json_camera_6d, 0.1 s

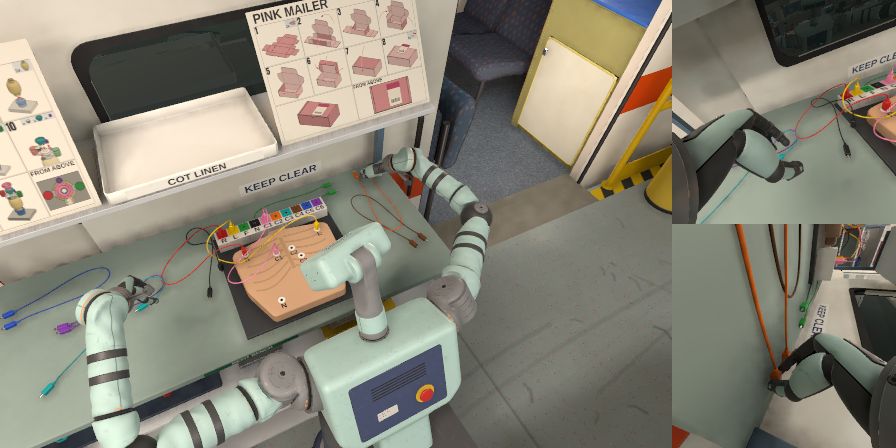R 112 -182 1573, -22 -7 97, -95 26 -20, 2, tips 13 27 104, 14 48 105, 5 37 59. L -448 171 1065, 35 38 86, 62 59 -52, 16, tips 13 -19 104, 13 -59 105, 5 -37 62. Base. Camera 1096, -2 -65 -76
{"right": {"position": [0.112, -0.182, 1.573], "rotation": [0.239, 0.963, 0.122, -0.946, 0.259, -0.196], "gripper": 0.002, "thumb": [0.013, 0.027, 0.104], "index": [0.014, 0.048, 0.105], "middle": [0.005, 0.037, 0.059]}, "left": {"position": [-0.448, 0.171, 1.065], "rotation": [0.705, -0.709, 0.027, 0.617, 0.594, -0.515], "gripper": 0.016, "thumb": [0.013, -0.019, 0.104], "index": [0.013, -0.059, 0.105], "middle": [0.005, -0.037, 0.062]}, "base": [0.000, 0.000, 0.000]}

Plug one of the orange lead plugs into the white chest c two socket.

{"right": {"position": [0.112, -0.182, 1.572], "rotation": [0.239, 0.963, 0.122, -0.946, 0.259, -0.196], "gripper": 0.000, "thumb": [0.014, 0.038, 0.101], "index": [0.015, 0.038, 0.101], "middle": [0.005, 0.037, 0.056]}, "left": {"position": [-0.448, 0.171, 1.065], "rotation": [0.705, -0.709, 0.027, 0.618, 0.594, -0.515], "gripper": 0.016, "thumb": [0.013, -0.020, 0.104], "index": [0.013, -0.060, 0.105], "middle": [0.005, -0.037, 0.062]}, "base": [0.000, 0.000, 0.000]}
